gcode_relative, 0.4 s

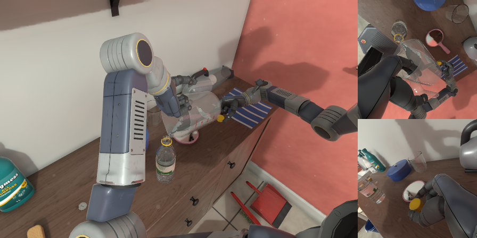R 494 -260 84, -24 88 -42, 96 26 0, 14, tips 15 25 125, 15 64 125, 7 45 62, -10 43 56, -22 41 51. L 473 -9 355, -8 -97 -24, -2 -24 97, 42, tips 16 -18 124, 24 -75 125, 7 -75 125, -10 -43 56, -22 -42 50. Camera 192 341 696, 47 -53 -70, -70 -71 7

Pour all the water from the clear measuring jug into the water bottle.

T1 G91 G1 X0.0 Y0.0 Z0.0 A0.0 B0.0 C0.0 S0.5
T2 G91 G1 X0.4 Y1.5 Z0.1 A-0.2 B0.3 C0.0 S26.8
